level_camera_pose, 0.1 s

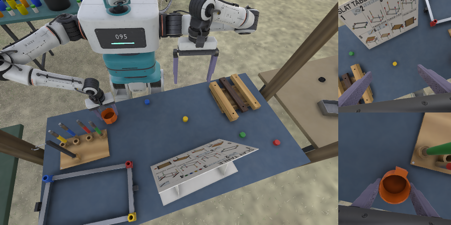R -328 812 450, 0 100 0, -92 0 -39, 75. L 109 500 454, 2 98 -21, -100 0 -7, 128. Base. Camera 854, 2 86 50, 100 -3 0
R418703363500600500408500461075 L527625364502598479400500493128 B500500500

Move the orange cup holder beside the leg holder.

R418705363500600500408500462071 L527625363
